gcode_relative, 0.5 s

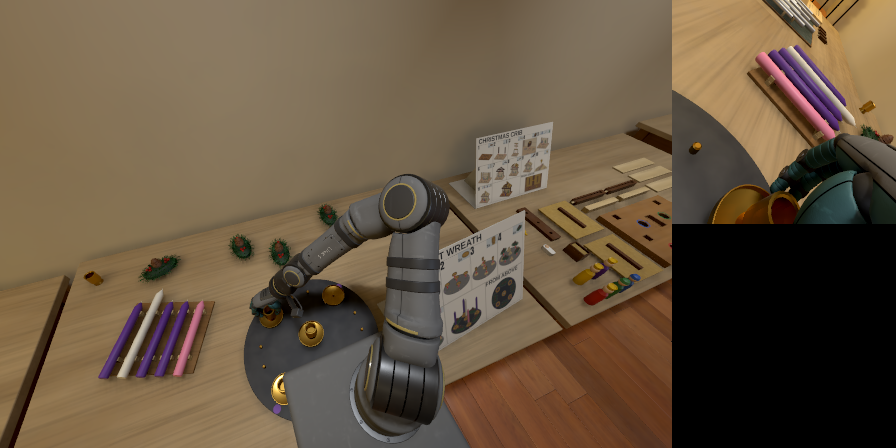R 362 192 61, -1 0 -100, 31 95 0, 31, tips 13 17 105, 18 61 105, 4 60 105. Base. Head -22 48. Camera 12 130 766, 62 -25 -74, -37 -93 0

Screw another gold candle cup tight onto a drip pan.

G91 G1 X0.7 Y0.1 Z1.3 A0.1 B-0.2 C56.4 S38.8
M100 (thumb) -0.6 -3.8 0.0
M100 (index) -0.9 1.6 0.1
M100 (middle) -0.3 3.9 0.0
